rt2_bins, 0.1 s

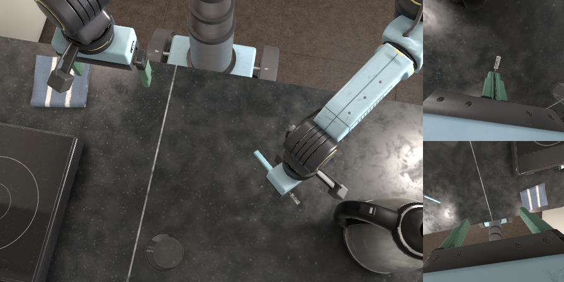R 477 -91 301, 0 0 -100, 0 -100 0, 110. L 574 265 80, 16 0 -99, 71 -70 11, 2. Camera 748 129 916, -28 -5 -96, -18 98 0

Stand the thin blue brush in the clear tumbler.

0 128 128 128 128 128 128 0 130 118 142 136 114 107 255
